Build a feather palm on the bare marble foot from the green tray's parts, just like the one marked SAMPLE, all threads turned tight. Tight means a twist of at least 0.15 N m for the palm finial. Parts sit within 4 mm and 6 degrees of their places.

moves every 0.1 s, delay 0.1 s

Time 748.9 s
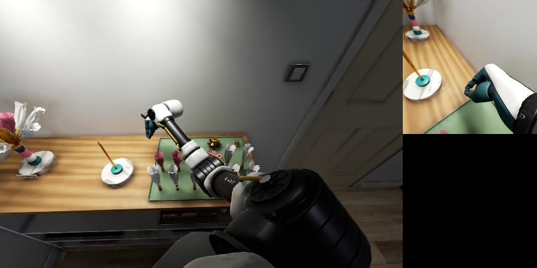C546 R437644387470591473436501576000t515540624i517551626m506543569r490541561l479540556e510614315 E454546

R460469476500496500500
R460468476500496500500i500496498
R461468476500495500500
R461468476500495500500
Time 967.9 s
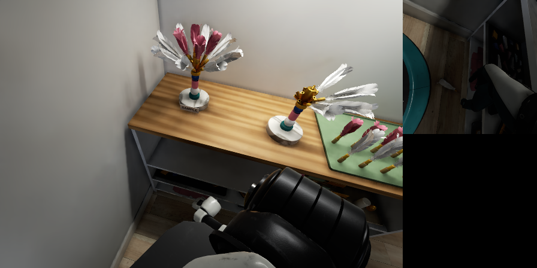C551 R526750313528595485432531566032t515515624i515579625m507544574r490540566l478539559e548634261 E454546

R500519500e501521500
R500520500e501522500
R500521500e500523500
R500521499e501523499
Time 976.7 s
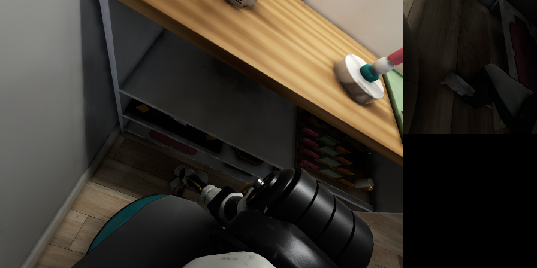C560 R564747283518597481433526570014t515524625i515562626m506544575r490540566l479539560e572619246 E454546

Rt501513497i502489496
Rm500500497r500500497
R500496500t501513497i502489497m500500497r500500497l501500497
R500494500m500500497r500500497
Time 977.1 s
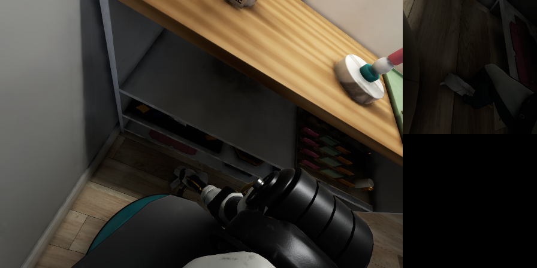C560 R564747282518597481433526570011t515526624i516561625m506544571r490540563l479539557e572619245 E454546

R500490500m500500497r500500497
R500487500m500500497r500500497l500500498
R500483500
R500479499m500500497r500501497l500501498
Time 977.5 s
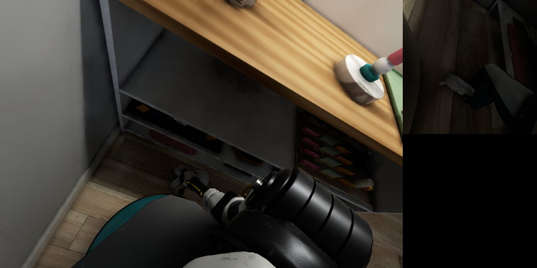C560 R564742283518597481433526570011t515527624i516561625m507544567r490540559l479539554e577618240 E454546

R500475499
R500472500
R500471500t502511497m500500497r499501498l500501499
R500473500
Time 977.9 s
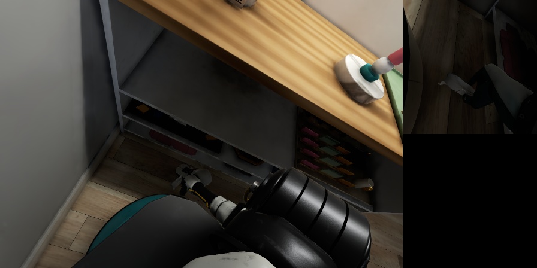C560 R564733283518597481433526570011t515527624i516561625m507544565r491541558l479540552e585613231 E454546

R500479500
R500486500
R500492499m500501500r500502499l500501499
hold
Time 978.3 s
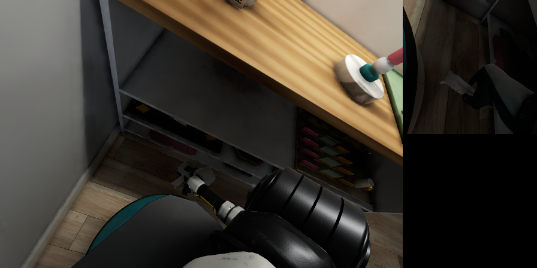C560 R564725283518597481433526570011t516527624i516561626m507544563r490542556l479541551e590611228 E454546

hold
hold
hold
R499495501500503500500
R497490501501506500500
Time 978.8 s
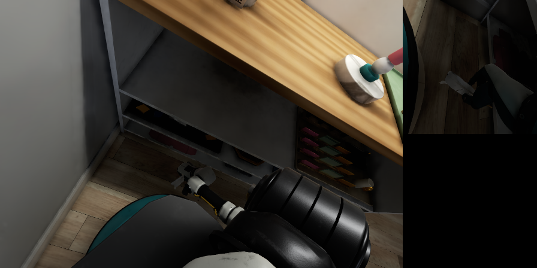C560 R564725283518597481434526571011t516527624i516561626m507545563r490543556l478542551e590610228 E454546

R495484501501511500500
R494479502501516500500
R494476503501518501500
R493474503502520501500
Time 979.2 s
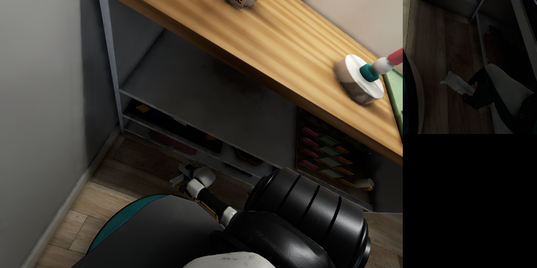C560 R561716284512597479452524584011t516527624i516561626m507545563r490543556l478542551e592608223 E454546

R493474502502520500500
R493474502502520500500
R493475503502519501500
R494477502501518501500
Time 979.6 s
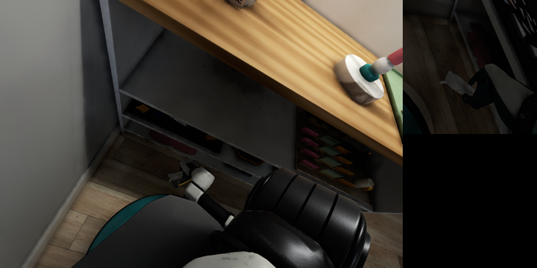C560 R558707285507598479475522594011t516527624i516561626m507545563r490543556l478542551e593605217 E454546

R495481502501514501500
R497487501501509500500
R499493500500504500500
R499497500
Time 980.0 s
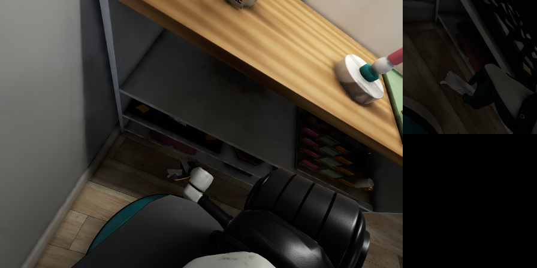C560 R557702286503598479489521597011t516527624i516561626m507545563r490543556l478542551e593604215 E454546

R500499500500500500500
hold
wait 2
R499497500
R499493500e499496500
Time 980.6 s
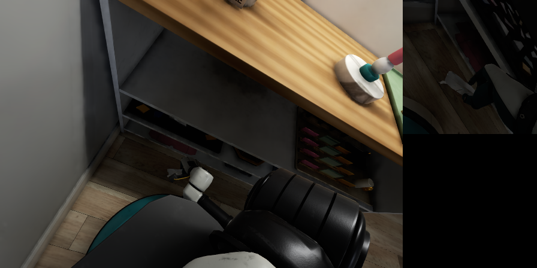C560 R557701286503598479489521597011t516527624i516561626m507545563r490543556l478542551e593604215 E454546

R499489501e499492500
R499485501501500501500e499488500
R499484500e499486500
R499480500e498483500
